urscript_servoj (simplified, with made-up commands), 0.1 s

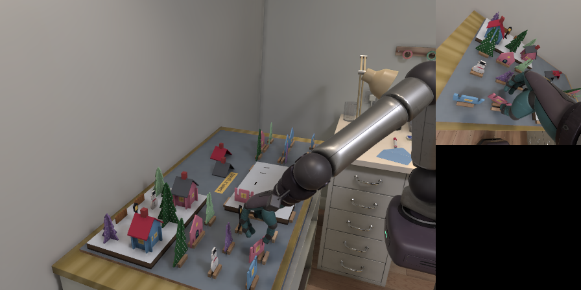R joints -58 27 -8 88 -38 56 88, 466 358 90, 0 0 -100, 96 -30 0, 30, tips 15 24 124, 24 69 125, 6 70 125, -10 40 66, -21 39 60. Torso joints 542. Base. Camera 282 1044 631, 36 -85 -39, -92 -39 0
servoj([-1.0124, 0.4774, -0.1383, 1.5396, -0.6598, 0.9789, 1.5335])
rq_move(174)
set_thumb([0.015, 0.024, 0.124])
set_index([0.024, 0.069, 0.125])
set_middle([0.006, 0.070, 0.125])
set_ring([-0.010, 0.040, 0.066])
set_little([-0.021, 0.039, 0.060])
set_torso([0.542])
set_base([0.000, 0.000, 0.0000])

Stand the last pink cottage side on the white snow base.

servoj([-1.0130, 0.4897, -0.1413, 1.5523, -0.6658, 0.9575, 1.5482])
rq_move(187)
set_thumb([0.015, 0.028, 0.124])
set_index([0.024, 0.065, 0.125])
set_middle([0.006, 0.066, 0.125])
set_ring([-0.010, 0.040, 0.065])
